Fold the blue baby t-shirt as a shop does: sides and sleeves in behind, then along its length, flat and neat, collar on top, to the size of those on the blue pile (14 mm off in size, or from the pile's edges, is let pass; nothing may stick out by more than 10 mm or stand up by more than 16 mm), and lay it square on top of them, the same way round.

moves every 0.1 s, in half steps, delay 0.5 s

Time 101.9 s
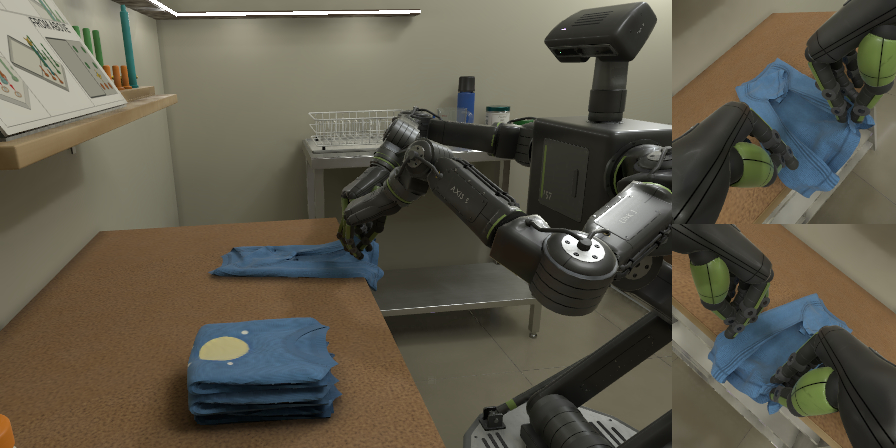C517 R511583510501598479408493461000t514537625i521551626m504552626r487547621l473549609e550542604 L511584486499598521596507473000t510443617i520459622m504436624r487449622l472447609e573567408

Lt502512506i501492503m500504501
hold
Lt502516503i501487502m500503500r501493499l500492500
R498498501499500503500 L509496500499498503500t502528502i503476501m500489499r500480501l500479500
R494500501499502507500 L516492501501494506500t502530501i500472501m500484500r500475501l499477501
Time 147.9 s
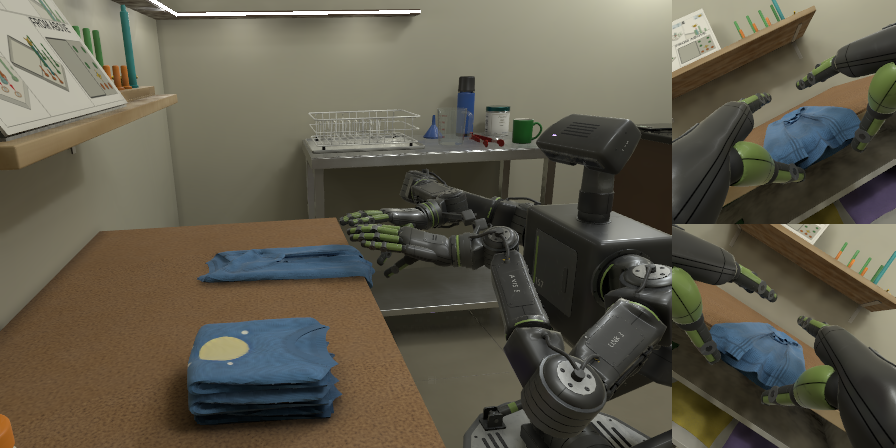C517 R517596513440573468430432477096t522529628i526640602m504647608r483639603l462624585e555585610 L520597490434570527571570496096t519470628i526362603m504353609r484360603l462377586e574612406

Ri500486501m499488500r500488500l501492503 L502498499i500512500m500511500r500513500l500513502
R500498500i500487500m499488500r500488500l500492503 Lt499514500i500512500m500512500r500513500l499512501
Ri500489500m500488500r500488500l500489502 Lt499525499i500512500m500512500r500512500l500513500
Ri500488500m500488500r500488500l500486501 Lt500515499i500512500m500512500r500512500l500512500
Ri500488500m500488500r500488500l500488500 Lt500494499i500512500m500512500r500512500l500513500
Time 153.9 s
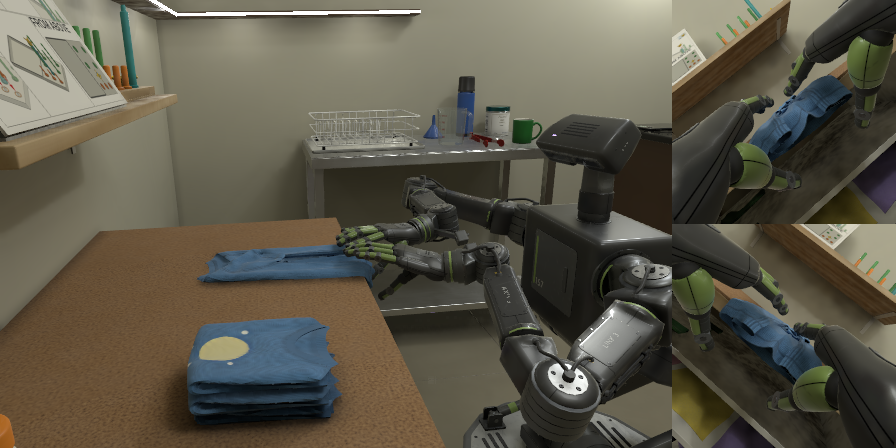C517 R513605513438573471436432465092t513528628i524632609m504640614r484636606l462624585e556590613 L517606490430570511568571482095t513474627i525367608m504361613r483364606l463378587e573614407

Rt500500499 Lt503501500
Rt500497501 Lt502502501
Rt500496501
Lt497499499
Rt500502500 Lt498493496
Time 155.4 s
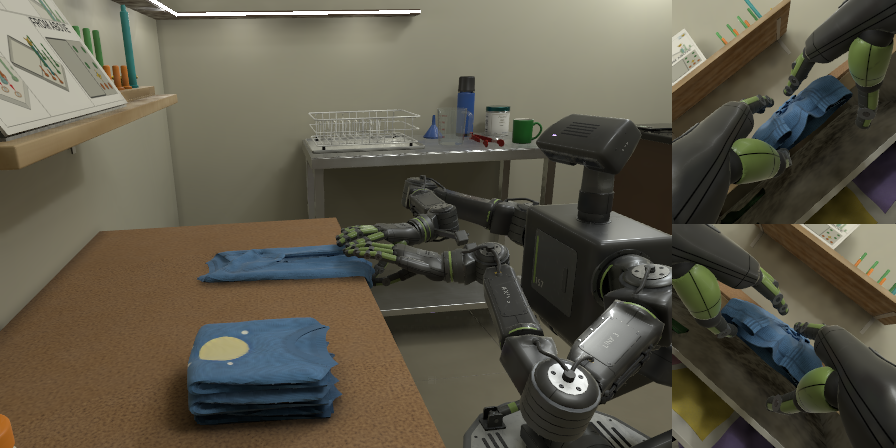C517 R513605513438573471436432465096t514525627i524632609m504640614r484636606l462623585e556590613 L517606490430570511568571482063t514442617i525367608m504361613r483364606l462377585e573614407

Rt504505498
Rt505500500 Lt499501501
Rt504498501 Lt499501501
Rt497499500 Lt499502502
Rt497505497 Lt500503502
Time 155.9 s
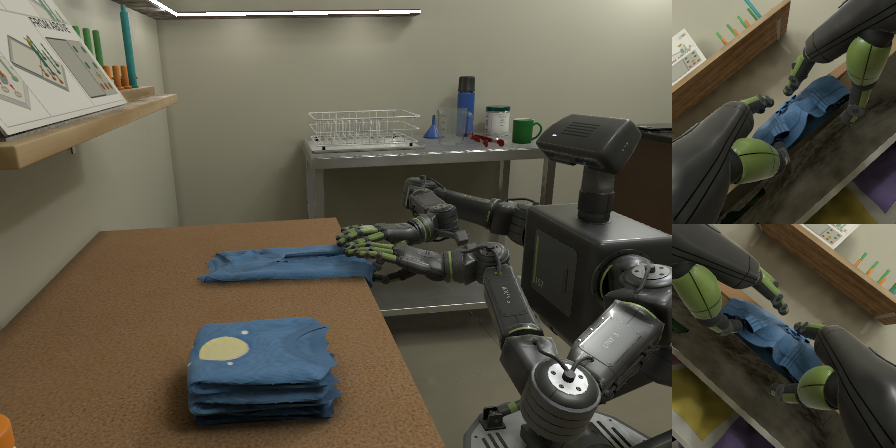C517 R513605513438573471436432465075t517546623i524632609m504640614r484636606l462623585e556590613 L517606490430570511568571482058t515436612i525367608m504361613r483364606l462377585e573614407

Rt496507496 Lt500503502
Rt495506497 Lt499503502
Rt494504497 Lt499502502
Rt496503498
Rt498503498 Lt500501501
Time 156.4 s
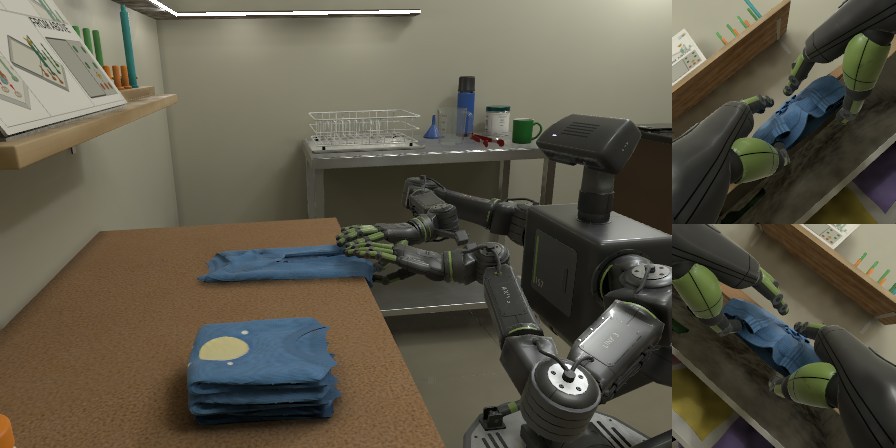C517 R513605513438573471436432465074t519548623i524633609m504640614r484636606l462623585e556590613 L517606490430570511568571482060t514438614i525367608m504361613r483364606l462377585e573614407

Rt500503498 Lt499501500
Rt501503498 Lt500498498
Rt501503498 Lt499504502
Rt502503498 Lt500503501
Rt502502498
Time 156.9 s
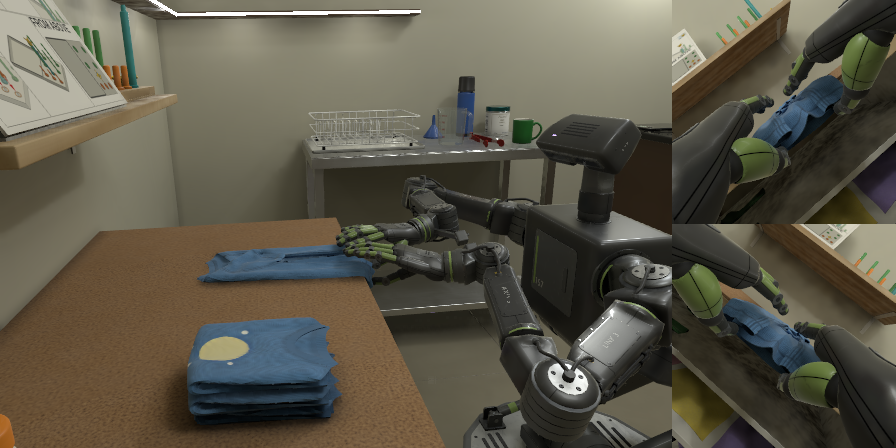C517 R513605513438573471436432465065t512556618i524633609m504640614r484636606l462623585e556590613 L517606490430570511568571482063t513442617i525367608m504361613r483364606l462377585e573614407

Lt499502501
Rt500501499 Lt500501500
hold
Rt499500500 Lt500500501
Rt499499501 Lt501499500
Rt499498501 Lt501500500
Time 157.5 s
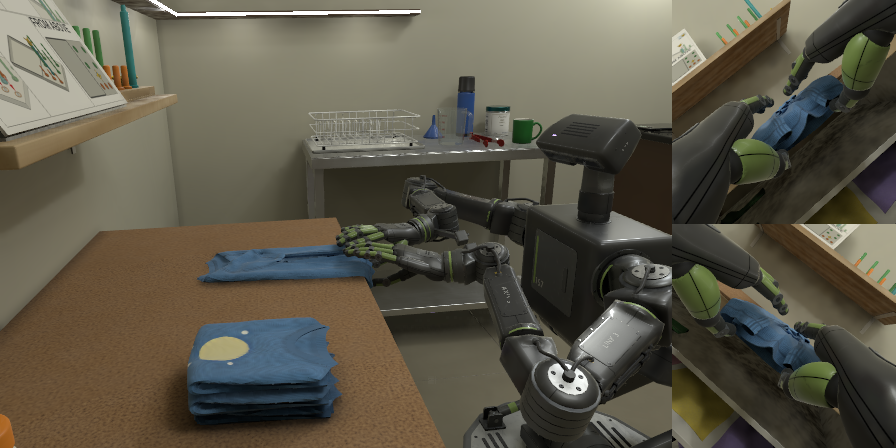C517 R513605513438573471436432465059t515562614i524633608m504640614r484636606l462623585e556590613 L517606490430570511568571482067t512446618i525367608m504361613r483364606l462377585e573614407

Rt500498502 Lt500501500
Rt500498502 Lt499500500
Rt499498501
Rt499498501
Rt500499500
Rt501501500 Lt501500500
Rt500501499
Rt499501499
Rt500501499 Lt500499499
Rt501502499
Rt502502499
Rt501501500
hold
Rt500499501
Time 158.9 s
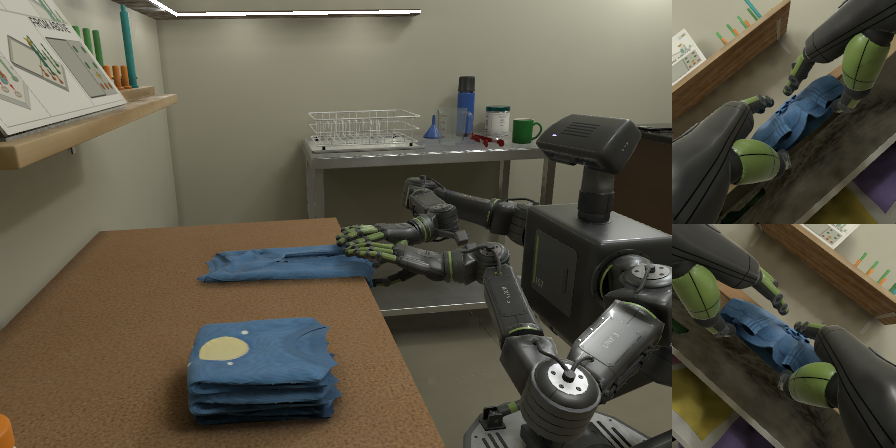C517 R513605513438573471436432465061t513560615i524633608m504640614r484636606l462623585e556590613 L517606490430570511568571482065t513444617i525367608m504361613r483364606l462377585e573614407

Rt499496502i501505495m500510492r499506495
Rt498492504 Lt500501501
Rt498492504m500508493r499506495
Rt498494503i501505495m500503497 Lt500502501
Rt498496502r500501499 Lt498502501
Ri501505495m500501499
Rt499499500i501505495 Lt499500500
Rt499499500i501504495
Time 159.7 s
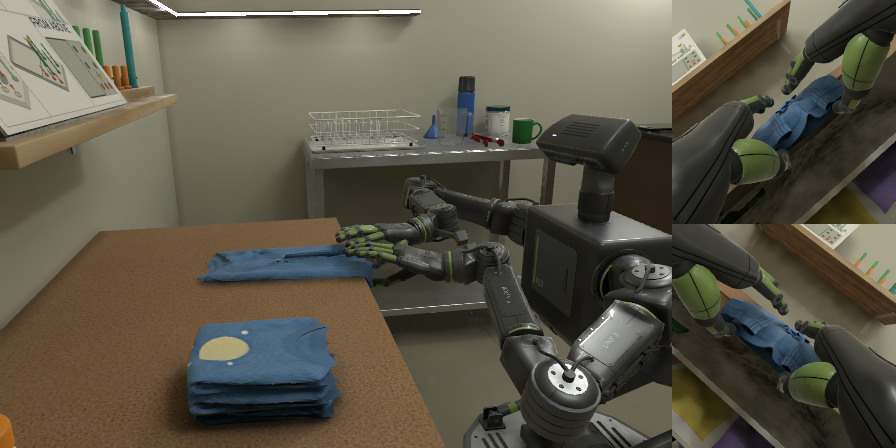C517 R513605513438573471436432465073t512554619i525635607m504649606r483642601l462623585e556590613 L517606490430570511568571482066t513445618i525367608m504361613r483364606l462377585e573614407

Rt500499500i501504496 Lt501499499
Rt501500500i500503496 Lt502499499
Rt501501500 Lt502498499
Rt501501499i500499501 Lt502498499
Lt501498499
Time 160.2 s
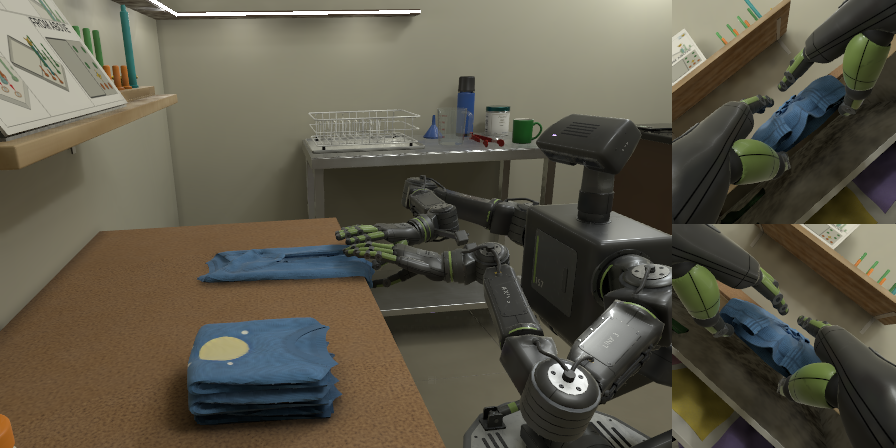C517 R513605513438573471436432465081t510550620i526641601m504651605r483643600l462623585e556590613 L517606490430570511568571482067t511446619i525367608m504361613r483364606l462377585e573614407

R502500499503498501500 L502500499499500503500
R502504499506498504500t501502499 L502504499499498507500
R500506500509498505500t501503499 L502510499498494510500t500501500
R500506500512496503500 L501510502497492512500t500502501e495510509
R500504500512496503500t500502499 L501510502497494512500t499502501
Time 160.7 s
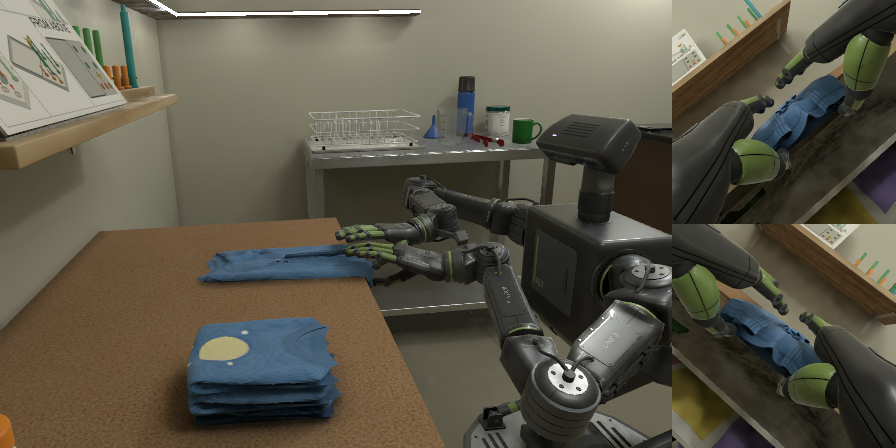C517 R513605513438573471436432465080t511551620i527642599m504651605r483643600l462623585e556590613 L517606490430570511568571482065t513444617i525367608m504361613r483364606l462377585e573614407

R502504499511496504500 L503510501497494512500
R500506500511496504500 L502510499496494515500t499501501
R497504499510496502500t501501500 L499506498496496515500t500501501
R493502499508496503500 L496504497495496513500t499501501
R488502499508496503500t499500500 L492504497495496513500t499502501
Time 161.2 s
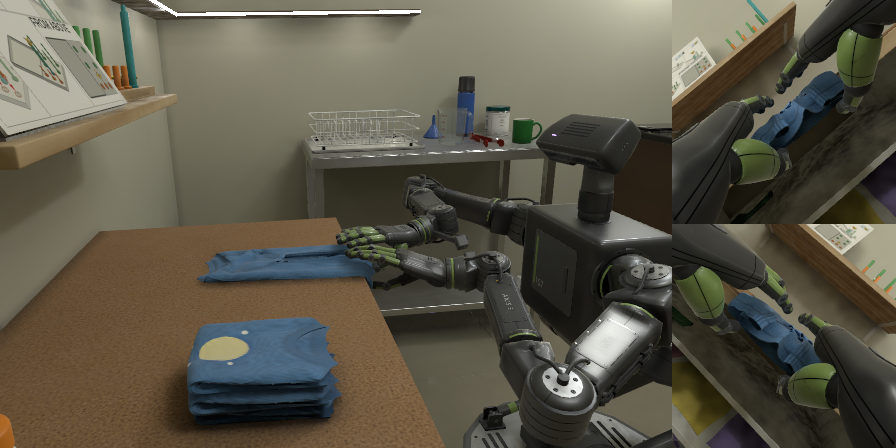C517 R513607514437574476439433457077t512554618i527642599m504651605r483643600l462623585e556589613 L517609490423564506562576483066t513445617i525367608m504361613r483364606l462377585e573617408

R485502501507498501500t499499500 L488504499497496512500t499501501
R486500498t500499500 L486504498498498510500
R486498498 L483502497497500508500t501500500
R485498496t501500500 L483500497498500505500
R485498496 L483498497500500504500
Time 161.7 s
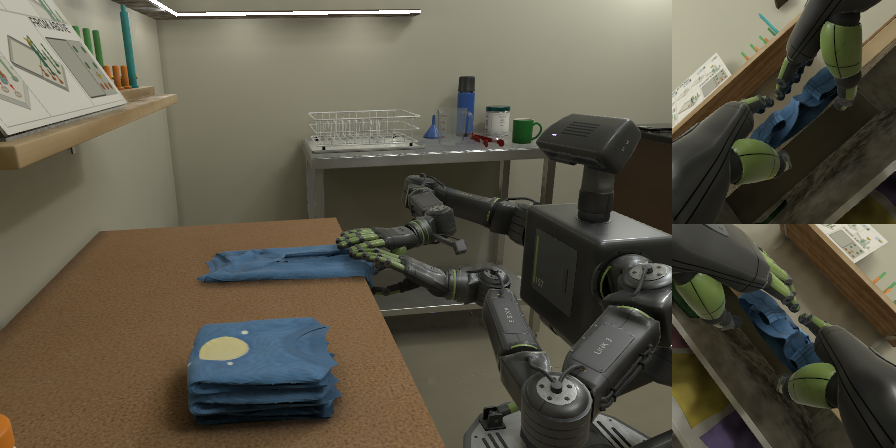C517 R511608513436574480443436449076t513555618i527642599m504651605r483643600l462623585e556588613 L515610489415553501552584482068t512447619i525367608m504361613r483364606l462377585e574621409

R486498498t499500500 L486498498t500499499
R491496500t499500500 L488496497t500498499
R494494501 L492492497e497488499
R496490500501500502500t501499501 L496490500t501498499
R499486498t500499501 L497486499t500499499
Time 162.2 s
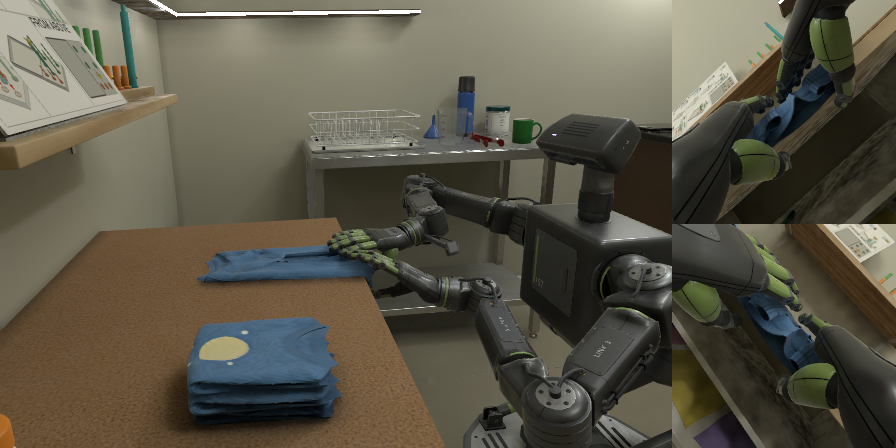C517 R507609513436574481443437448077t513554618i527642599m504651605r483643600l462623585e556588612 L510611488412547499546587481068t512447619i525367608m504361613r483364606l462377585e574623409

R502488499 L498486501
R500492500t499499500 L500492500t500499499
hold
R502498499t501500500 Lt501500500
Rt501502499 L502498499
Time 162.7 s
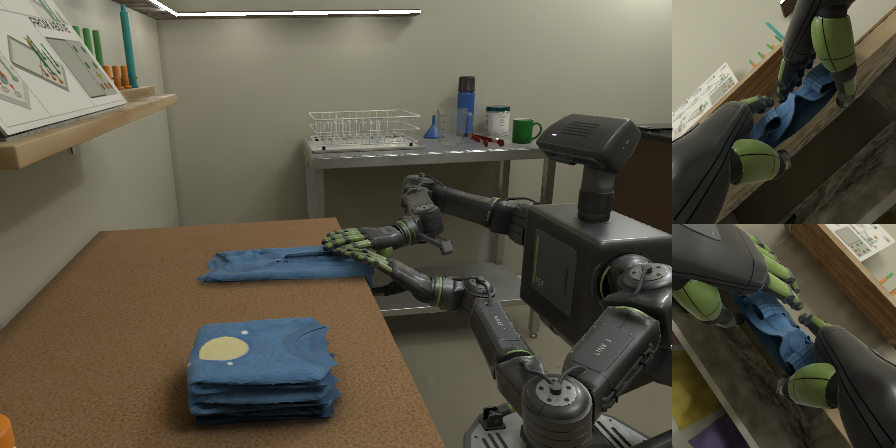C517 R505607513435574481443437447078t512553619i527642599m504651605r483643600l462623585e556588612 L508609488412547499546587481066t513444618i525367608m504361613r483364606l462377585e574621409

Lt500501501
Lt500501501
R504498500 L504498500t499502501
R509498500 L509498500t498502501
R512496501 L512498501
R512496503 L514498502
R512496503t500499500e504492505 L514496502
R512494501497500499500t499499501 L513494500501500497500t501500500
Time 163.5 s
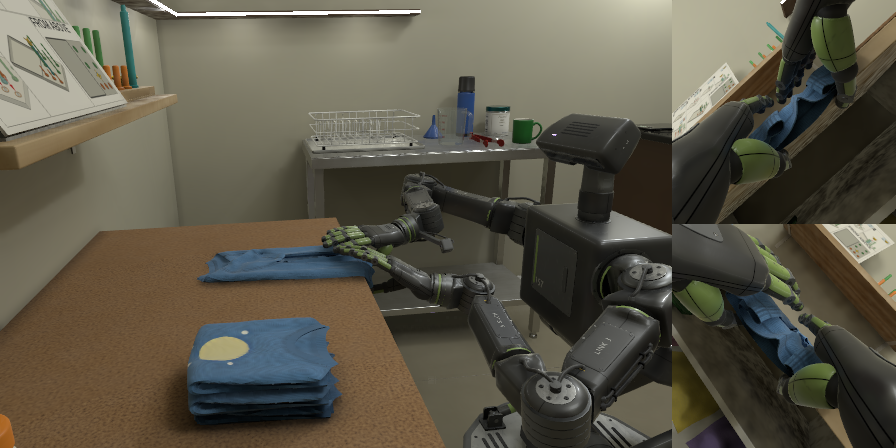C517 R505606513435574481443437447077t513554618i527642599m504651605r483643600l462623585e556587612 L508609488412547499546587481066t513445618i525367608m504361613r483364606l462377585e574621409

R513492500495502498500t500499501 L513492500502502495500t501499500
R512490501495502498500 L512490501502502495500
R509488500495502498500t500499501 L509486500502502495500t501499499
R508486498493504499500 L508484503503502492500t500500499
R508486498493504499500 L505484502502502490500t500499499
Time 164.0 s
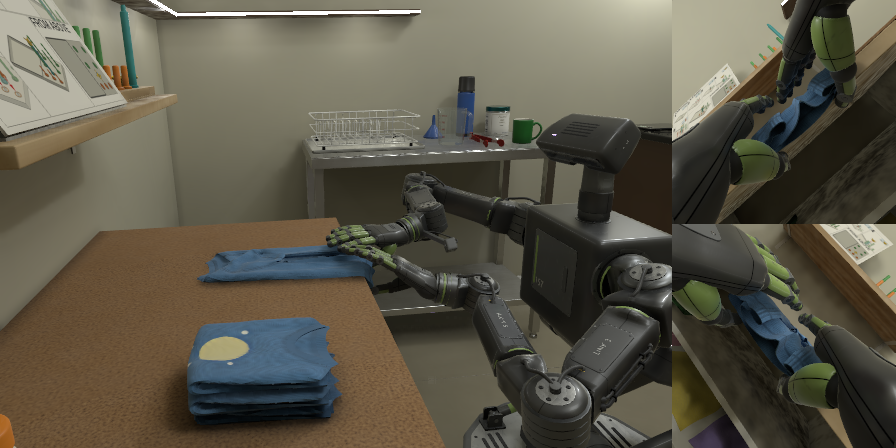C517 R508606513435574481443437448077t513554618i527642599m504651605r483643600l462623585e556586612 L511608488412547499546587481068t511447619i525367608m504361613r483364606l462377585e574621409

R506486499495504498500t499499500 L504484500502502490500t501498499
R504484500495504498500 L504482500505502491500
R504486498493502499500 L504482500505504491500e497478499
R504486500492502502500t501501500 L504484500503504492500
R503486501492504502500t501501499 L504482498503504492500t500501501
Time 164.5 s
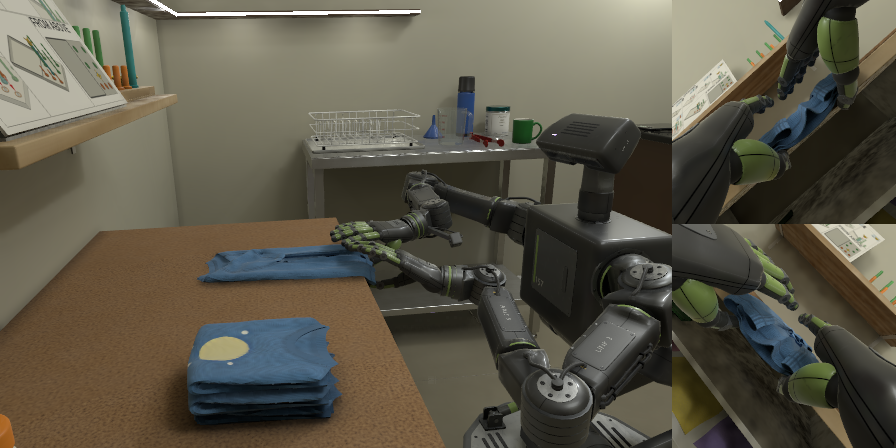C517 R510603513436574478441435453079t512552620i527642599m504651605r483643600l462623585e556586612 L513606489415553502552584482067t512446618i525367608m504361613r483364606l462377585e573618409

R502486499493504499500 L502484499505502491500
R502486499493502499500 L499484498503502492500t499502501
R500486500494502501500t501501499 L500484500503502492500t498503501
R500486500496502500500t500502499 L502484499503502492500t498502501
R502486499496502500500 L502486499503502492500t499500500
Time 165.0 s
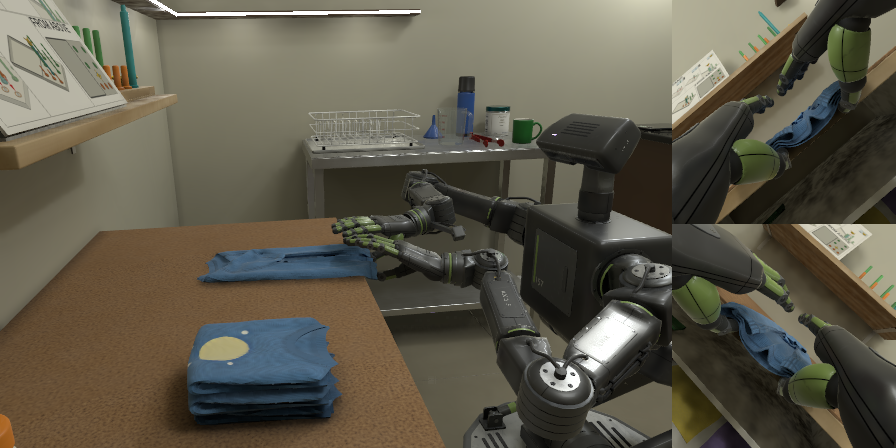C517 R511600513436572475439432459079t512552620i527642599m504651605r483643600l462623585e556586612 L514602489420560506558579483065t513444617i525367608m504361613r483364606l462377585e572613408

R502486499496502500500 L502486499502502495500t501499500
R502490499496502500500t499500500 L502488499502502495500
R502490499496502500500t500499501 L502490499502502495500
L500492500
Rt500499501
